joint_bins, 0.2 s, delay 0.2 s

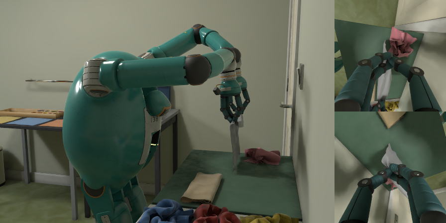R joints 98 27 -68 92 85 -95 -63, 436 47 1027, 16 -1 -99, -83 53 -14, 0, tips 0 -4 146, 12 6 147, -12 4 146. L joints 121 73 -113 114 -77 63 63, 442 231 1025, 16 0 -99, 98 9 16, 0, tips 0 6 146, 12 -5 147, -12 2 145. Torso joints 488. Base. Camera 572 -1354 1299, -27 95 -17, 96 27 -1

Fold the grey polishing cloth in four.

123 128 126 136 126 130 134 1 128 128 128 128 128 128 128 128 128 125 129 126 136 123 125 135 0 128 128 128 128 128 128 128 128 128 128 128 128 128
